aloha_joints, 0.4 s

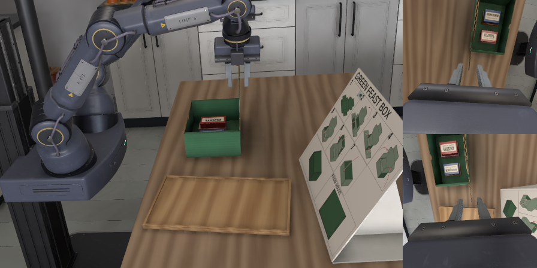R joints -11 41 -10 42 2 100 -87, 581 -185 252, -3 26 -97, 100 1 -3, 32. L joints 7 44 43 46 -33 101 -66, 577 157 250, -1 -26 -97, -100 -4 2, 32. Torso joints 414. Base. Camera 616 -1375 699, -11 89 -45, 99 8 -8
[0.120, 0.764, 0.748, 0.799, -0.571, 1.755, -1.148, 0.29, -0.197, 0.708, -0.182, 0.732, 0.029, 1.741, -1.514, 0.29, 0.414, 0.000, 0.000, 0.000]

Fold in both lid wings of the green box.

[0.120, 0.764, 0.748, 0.797, -0.570, 1.757, -1.149, 0.29, -0.203, 0.717, -0.181, 0.726, 0.030, 1.735, -1.502, 0.29, 0.414, 0.000, 0.000, 0.000]
